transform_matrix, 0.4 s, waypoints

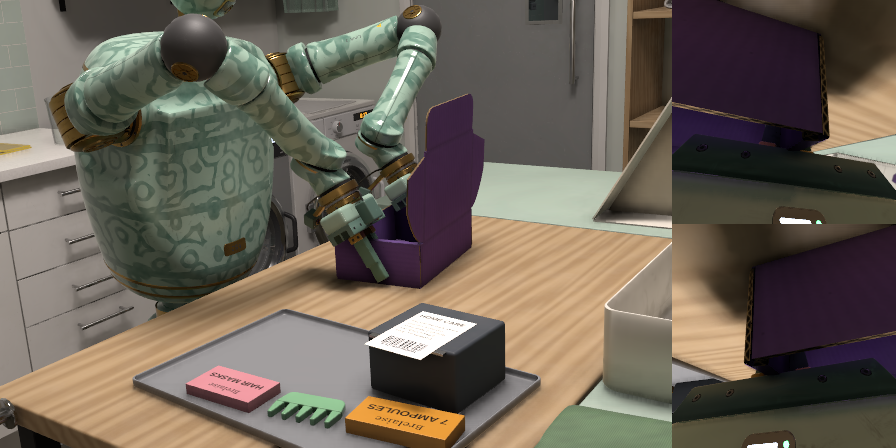R 525 -47 22, 51 6 -86, -12 99 0, 13. L 502 176 24, 54 8 -84, -15 99 -1, 10. Base. Camera 1247 -1114 459, -58 77 -26, 80 59 -6
right matrix: -0.850 -0.121 0.513 0.525 -0.103 0.993 0.063 -0.047 -0.517 0.001 -0.856 0.022; gripper: 0.013
left matrix: -0.831 -0.149 0.536 0.502 -0.129 0.989 0.076 0.176 -0.542 -0.006 -0.841 0.024; gripper: 0.010
base: 0.000 0.000 0.000

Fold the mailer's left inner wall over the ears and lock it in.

right matrix: -0.841 -0.123 0.527 0.526 -0.103 0.992 0.067 -0.048 -0.531 0.002 -0.847 0.015
left matrix: -0.818 -0.145 0.557 0.504 -0.119 0.989 0.082 0.177 -0.563 0.000 -0.826 0.014
base: 0.000 0.000 -0.001
